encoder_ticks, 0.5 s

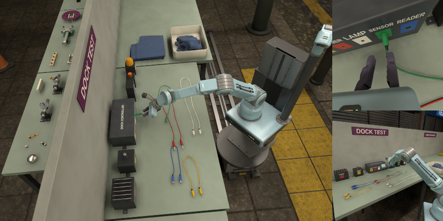R joints 2 44 -41 88 70 17 127, 681 -346 68, 60 -48 -64, -62 -78 0, 25. Torso joints 388. Base. Camera 1163 557 1297, -37 -52 -77, -78 62 -5
2068,2548,1578,3046,2842,2238,3488,25,388,0,0,2048

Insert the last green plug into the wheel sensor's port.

2232,2404,1763,3126,2794,2411,3113,25,388,0,0,2048
